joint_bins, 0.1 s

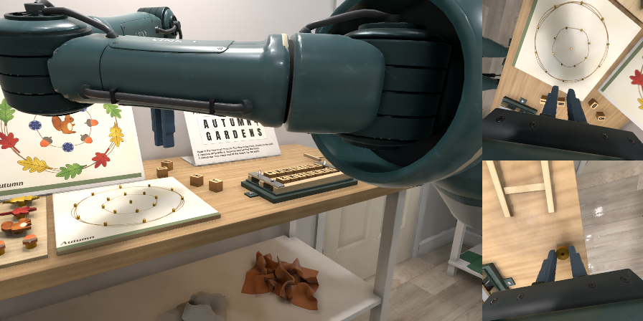R joints 96 57 -96 102 -87 89 -136, 461 -280 32, 0 0 -100, 2 -100 0, 25. L joints 94 58 -77 97 -85 105 -31, 464 302 119, -1 -2 -100, 95 30 -1, 18. Torso joints 276. Base. Camera -133 480 234, 83 -49 -25, -51 -86 2

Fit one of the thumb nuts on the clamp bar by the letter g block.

128 123 135 132 130 133 129 0 127 128 128 128 128 127 128 41 129 128 128 128
